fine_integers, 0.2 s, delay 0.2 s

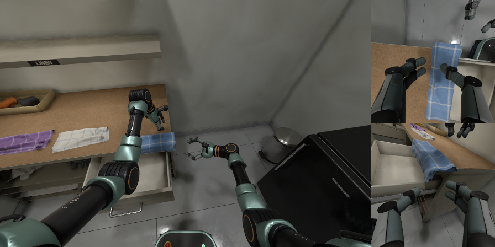R 561 -20 802, 33 88 -34, 92 -22 32, 50, tips 0 -34 145, 12 33 146, -12 33 147. L 650 132 898, 18 -25 -95, -97 -21 -13, 28, tips 0 23 145, 12 -22 147, -12 -22 147. Base. Head 0 48. Camera 133 -1 1486, 67 0 -74, 0 -100 0
56119,-1993,80197,-15900,-15755,-14321,4967,0,-3384,14525,1152,3293,14635,-1151,3293,14662,65044,13244,89783,23405,-19281,4603,2801,0,2296,14547,1151,-2234,14694,-1152,-2196,14689,0,0,0,-3,8369

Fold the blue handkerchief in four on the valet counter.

55813,-271,80311,-15821,-15789,-14265,5006,0,-3413,14529,1152,3322,14637,-1151,3323,14664,65034,13275,89777,23404,-19281,4602,2827,0,2325,14555,1152,-2247,14701,-1151,-2212,14697,186,-1102,-103,-8,8371
